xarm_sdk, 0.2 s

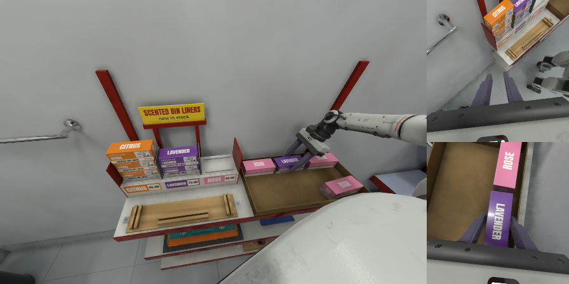R 352 -578 36, 14 39 -91, 94 -34 0, 63. L 451 300 355, 24 -35 -91, -83 -56 0, 30. Base. Head -30 41. Camera 143 -42 565, 65 -37 -66, -50 -87 0
right.set_servo_cartesian([352.3, -578.3, 36.4, 179.9, -24.5, 70.0])
right.set_gripper_position(418)
left.set_servo_cartesian([451.0, 299.6, 354.5, -179.9, -25.2, -55.8])
left.set_gripper_position(200)
base.move(0.0, 0.0, 0.0)
head.move(-29.8, 41.3)

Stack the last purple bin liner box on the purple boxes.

right.set_servo_cartesian([352.0, -578.3, 36.6, 179.9, -24.5, 69.9])
right.set_gripper_position(318)
left.set_servo_cartesian([450.9, 299.7, 354.6, -179.9, -25.2, -55.8])
base.move(-0.2, 0.0, 0.0)
head.move(-29.7, 41.3)
